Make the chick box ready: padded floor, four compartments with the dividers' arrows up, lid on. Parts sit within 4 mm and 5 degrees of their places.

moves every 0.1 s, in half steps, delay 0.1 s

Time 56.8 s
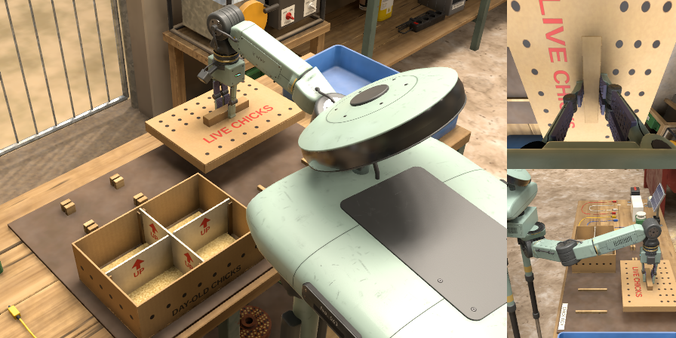C539 R482740614500600500432500573023e541707552

R480446414
R475470399
R473488394
R471498387
R473500388
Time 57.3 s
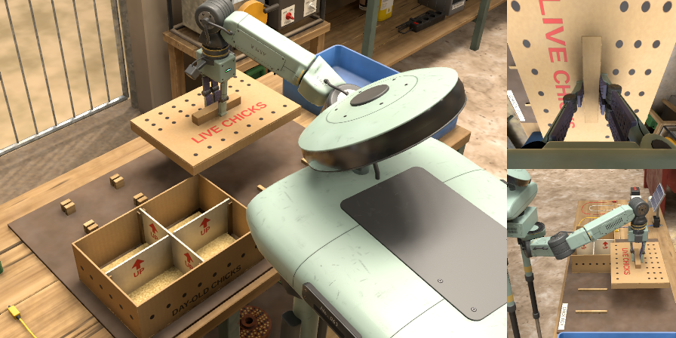C539 R476726591500600501432499573023e548699548

R474502390
R472502390
R472502390
R470502389
R470502389
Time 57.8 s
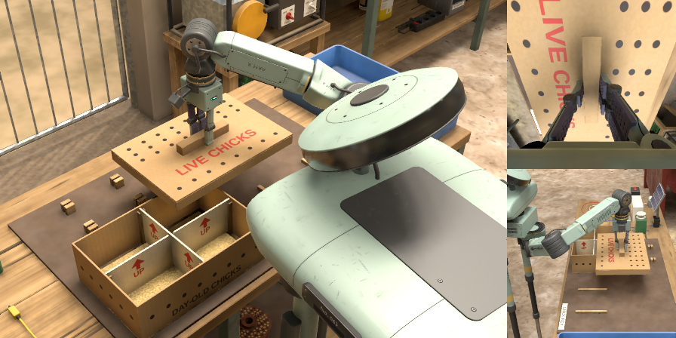C539 R469726562500600501432499573023e553696545

R470502389
R471502387
R471500387e465498509
R471500392e458500510
R472502390e447500511
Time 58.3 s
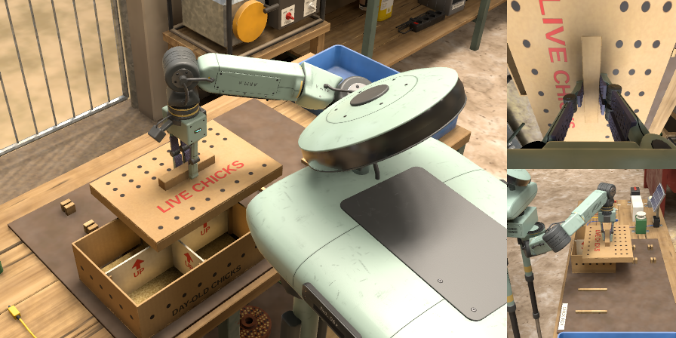C539 R462727532500600501432499574023e548692544

R473502392e441500510
R474502401e434506512
R480502427e440512512
R487500453e459508506
R494500475
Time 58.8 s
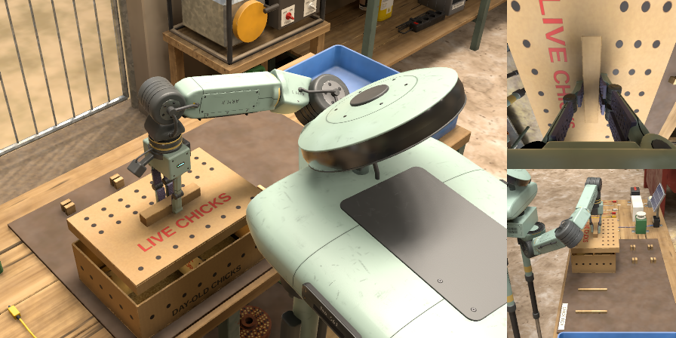C539 R456727507500600501432499573023e532692546

hold
hold
hold
R499514502
R501528503
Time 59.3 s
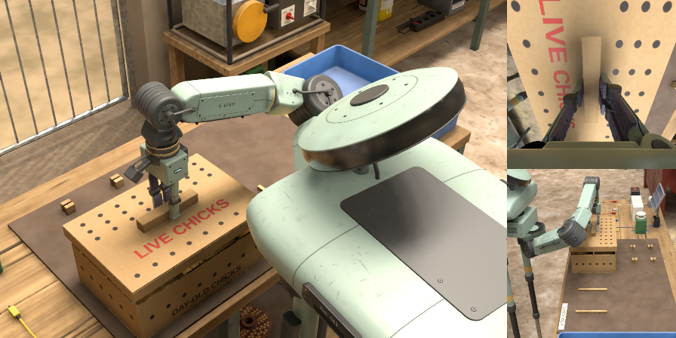C539 R455727503500600500432500573023e530692546

R501532503
R501528503
R500526500
R500526500
R500526500501498498500
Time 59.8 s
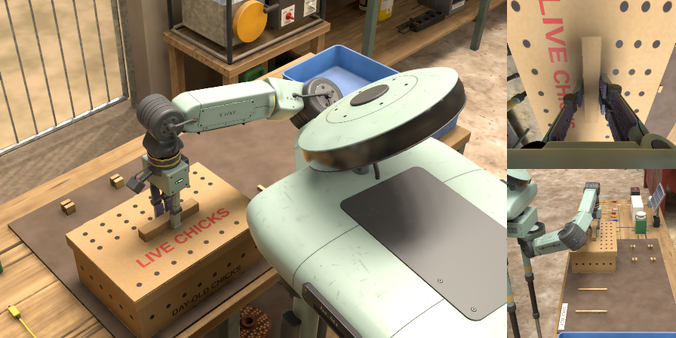C539 R455735504500600500432500573023e531695548

R500524500
R500514500500500500500
hold
hold
R500502500500500500517
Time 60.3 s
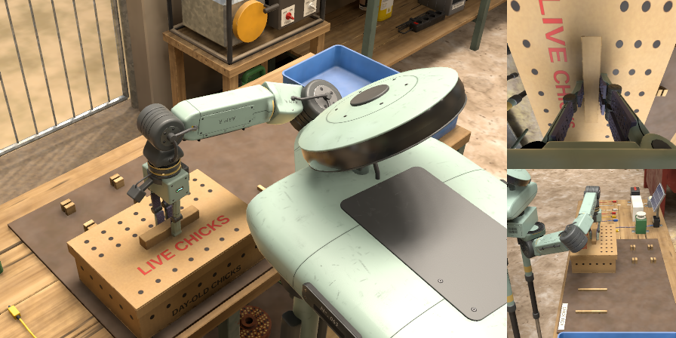C539 R455739504501600500432500573023e531697549

hold
R500502500
hold
hold
hold
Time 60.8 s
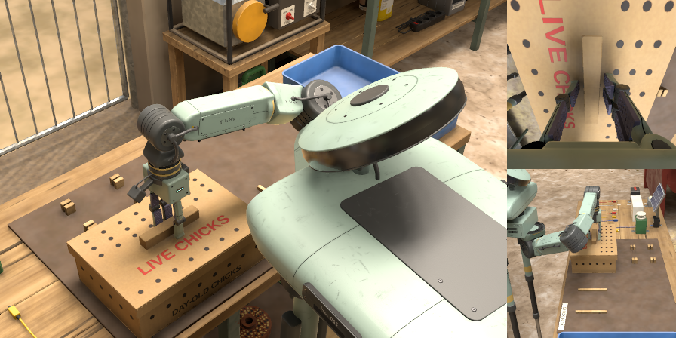C539 R455739504500600500432500573040e531697549

R500490500500500500540
R500468500500500500540
R503442497500500500540
R507422492500500500540
R512426485500500500540
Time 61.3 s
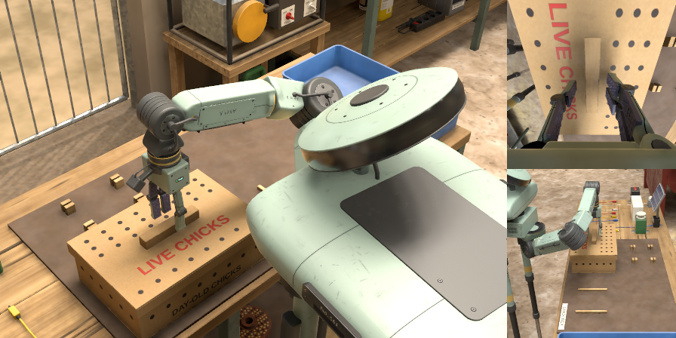C539 R456731503500600500432500573055e531695548

R518448481501500498540
R514474484501500498540
R506490494500500500540
R503498499498500499535
hold
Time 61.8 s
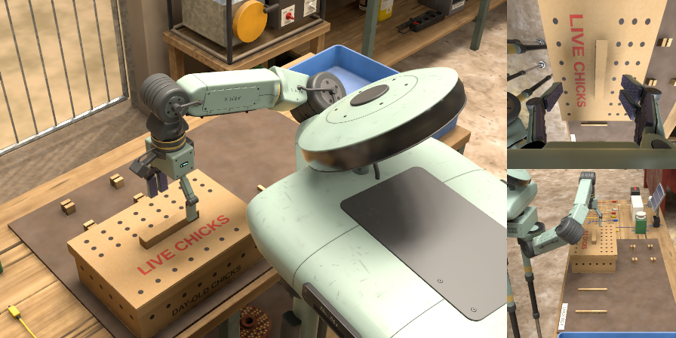C539 R459721500500600501432500573099e531689545

hold
hold
hold
hold
hold
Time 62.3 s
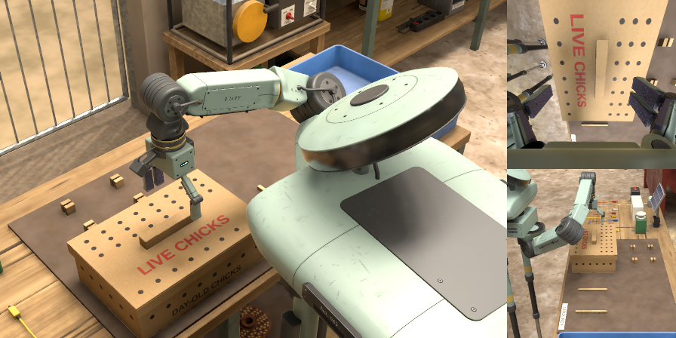C539 R459721500501600500432501573120e531689545

hold
hold
hold
hold
hold
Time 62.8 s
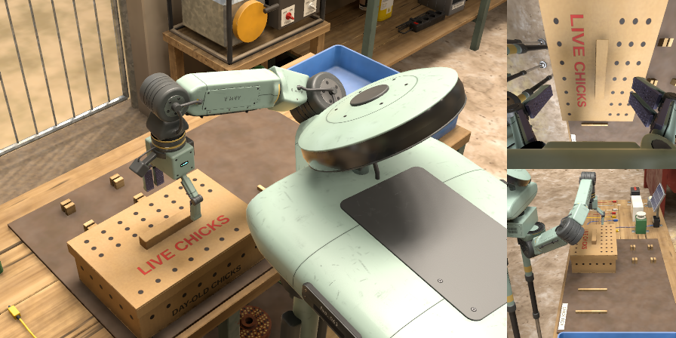C539 R459721500501600500432501573120e531689545

done
